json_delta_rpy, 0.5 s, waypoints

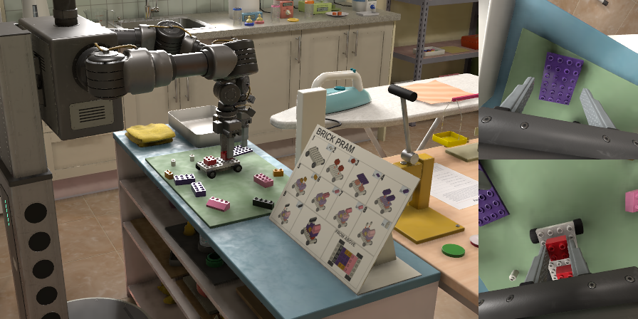R 527 -44 69, 0 0 -100, 2 -100 0, 30. L 633 74 54, 0 0 -100, 15 -99 0, 76. Base. Camera -427 -1751 842, 47 80 -38, 86 -51 0

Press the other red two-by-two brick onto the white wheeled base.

{"right": {"position": {"x": -0.8, "y": -0.5, "z": -2.4}, "rotation": {"roll": 0.1, "pitch": 0.0, "yaw": 0.4}, "grip": 0.17}, "left": {"position": {"x": 0.0, "y": -0.1, "z": 0.0}}}
